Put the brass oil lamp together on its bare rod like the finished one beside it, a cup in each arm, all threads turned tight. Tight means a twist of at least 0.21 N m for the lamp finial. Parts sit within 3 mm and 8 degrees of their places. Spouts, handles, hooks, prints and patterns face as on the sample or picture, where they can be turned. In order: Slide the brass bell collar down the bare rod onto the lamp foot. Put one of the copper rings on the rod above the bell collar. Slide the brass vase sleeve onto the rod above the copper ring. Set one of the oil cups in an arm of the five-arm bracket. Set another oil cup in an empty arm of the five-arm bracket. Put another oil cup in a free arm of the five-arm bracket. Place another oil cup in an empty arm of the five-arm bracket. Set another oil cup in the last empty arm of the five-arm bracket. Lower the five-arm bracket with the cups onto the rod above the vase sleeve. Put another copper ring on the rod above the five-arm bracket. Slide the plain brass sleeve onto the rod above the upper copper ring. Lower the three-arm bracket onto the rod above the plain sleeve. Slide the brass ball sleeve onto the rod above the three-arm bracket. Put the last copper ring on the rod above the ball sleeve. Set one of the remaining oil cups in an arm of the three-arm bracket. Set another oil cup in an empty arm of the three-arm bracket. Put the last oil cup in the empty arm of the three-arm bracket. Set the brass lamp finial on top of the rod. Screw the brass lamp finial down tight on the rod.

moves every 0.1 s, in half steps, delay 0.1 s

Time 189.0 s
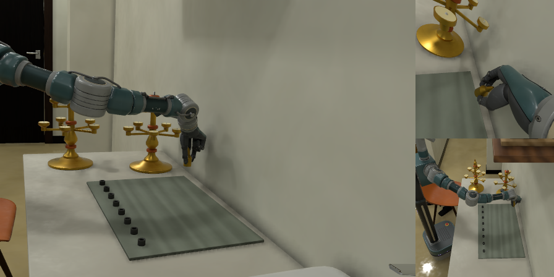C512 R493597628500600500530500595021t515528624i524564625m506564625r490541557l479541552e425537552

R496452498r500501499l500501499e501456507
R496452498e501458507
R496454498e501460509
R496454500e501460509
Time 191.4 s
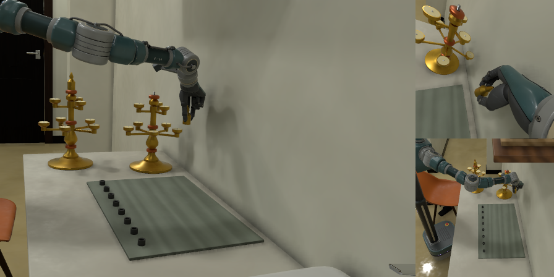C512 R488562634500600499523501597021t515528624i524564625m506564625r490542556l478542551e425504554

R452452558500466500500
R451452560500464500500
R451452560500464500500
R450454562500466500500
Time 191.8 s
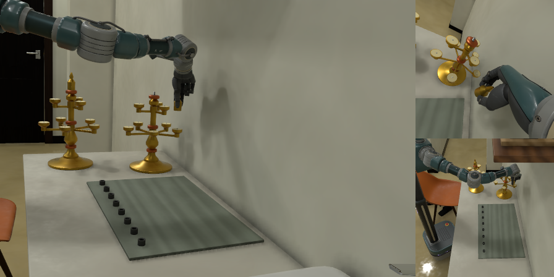C512 R479552647500600500498500600021t515528624i524564625m506564625r490542556l478542551e426503562

R450456562500466500500
R450458562500464500500
R451460564500464500500
R451462566500466500500
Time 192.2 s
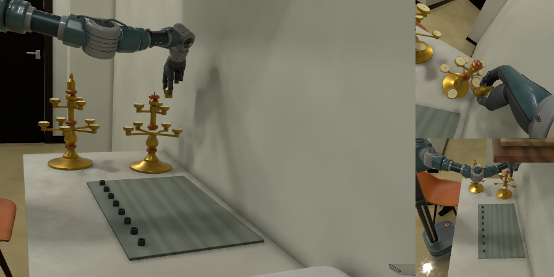C512 R468542663500600500469500595021t515528624i524564625m506564625r490542556l478542551e425499580

R451464566500466500500
R456468564500470500500
R461474557500476500500
R469482543498486499500
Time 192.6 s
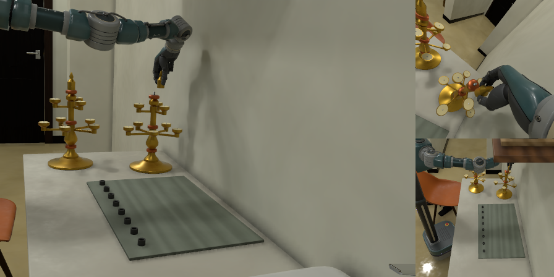C512 R460536678500600500448500586021t515528624i524564625m506564625r490542556l478542551e419493600

R477488525
R486492507
hold
hold
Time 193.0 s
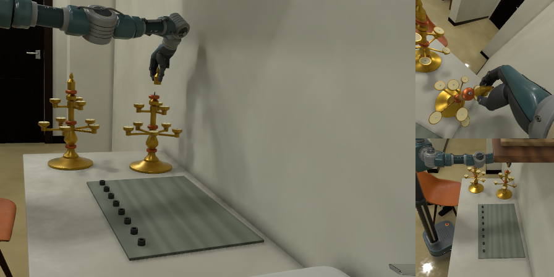C512 R458534681500600499447501585021t515528624i524564625m506564625r490542556l478542551e417490605

hold
R492498499
hold
R491504496502498501500
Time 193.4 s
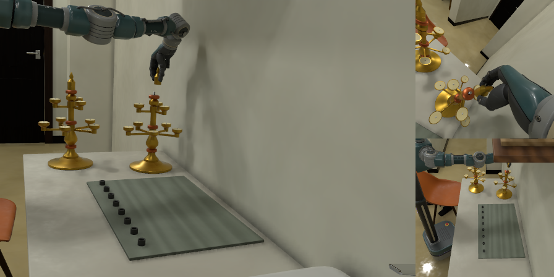C512 R457535681500600499447501585021t515528624i524564625m506564625r490542556l478542551e417490605

R486514492
R481522488e512522470
R481526488
R484524491502500501500
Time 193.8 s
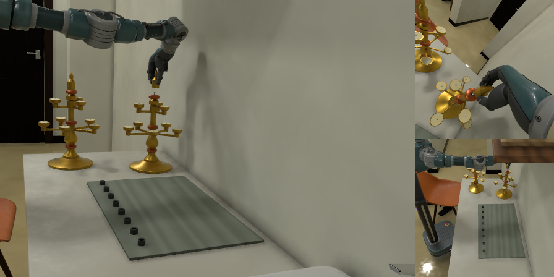C512 R455539680500600500446500584021t515528624i524564625m506564625r490542556l478542551e419495599

R488518497
R494514500
R496512498
R494512498
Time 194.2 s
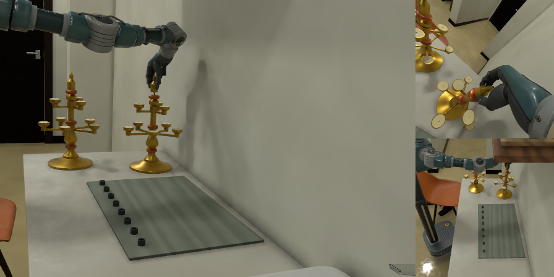C512 R455542680499600501446499584021t515528624i524564625m506563625r490542556l478542551e419497598

hold
hold
hold
R496508498498522499500i497490497m501494498r500501500
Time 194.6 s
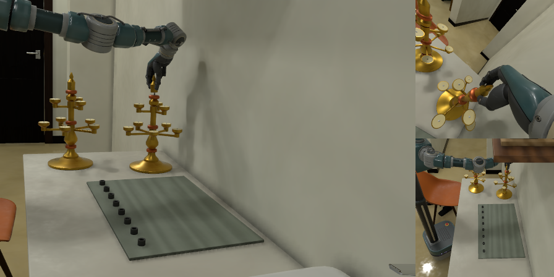C512 R454543680499600501446499584021t515528624i524564625m506563624r490542556l478542551e419497598

R496506498498544499500
R497504497500566500500
R496494498502582501500i499491497m500495498e524506421
R494494498502586501500
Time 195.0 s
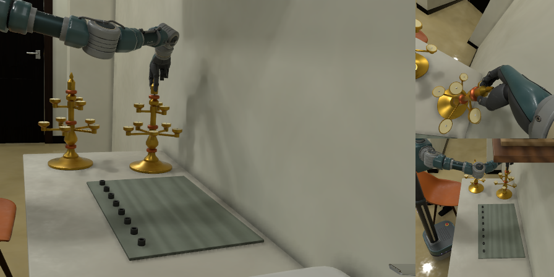C512 R455544680500600500489500599022t515527624i523563625m507563625r490543556l478542551e424501583

R494492498502584501500
R494492498500584500500e504500480
R496492500499584502500
R496492500499588502500t505516496i498491498m499493498
